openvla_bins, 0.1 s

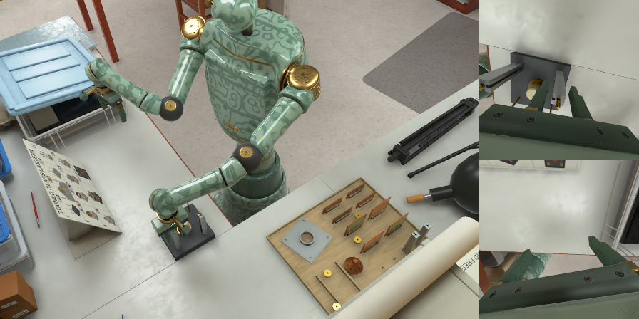R -503 -188 1599, 3 64 77, -77 -48 42, 110. L -225 260 1382, 3 63 77, -83 45 -34, 40. Base. Camera 2142, -2 -64 -77

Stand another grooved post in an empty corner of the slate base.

128 128 128 128 128 128 255 127 123 123 128 128 128 92 128 128 128
